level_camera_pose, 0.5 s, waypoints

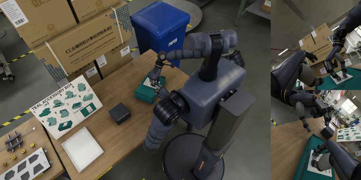R -2 1159 930, -2 100 -3, -65 -4 -76, 15, tips 15 33 125, 23 60 126, 6 66 128, -10 40 66, -21 39 59. L 2 1088 828, -54 44 72, 41 88 -23, 62, tips 15 -8 125, 24 -85 126, 6 -85 125, -10 -40 66, -21 -39 60. Base. Camera 2047, -11 79 60, 99 14 0
R500790483498600497435496424015t500500500i500500500m500500500r500500500l500500500 L501772457446544572541588477062t500500500i500500500m500500500r500500500l500500500 B500500500

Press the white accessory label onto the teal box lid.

R500790482497600497435496424012i501501500m500493498r500500499 L500772457446544572541588477062r500500499
